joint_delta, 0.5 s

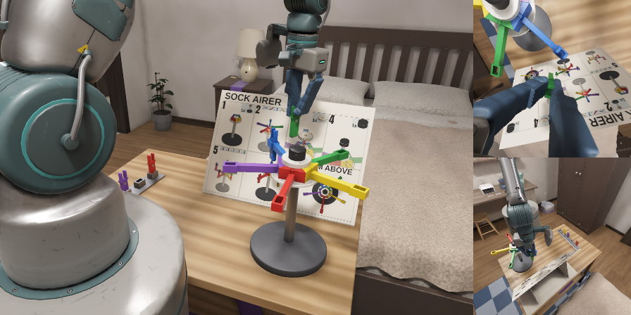R joints 0 31 99 1 51 12, 568 -5 276, -1 2 -100, 21 98 2, 9. Torso joints 249. Camera -121 -410 543, 69 58 -44, 65 -76 1

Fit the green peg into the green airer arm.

R610492466486543440491
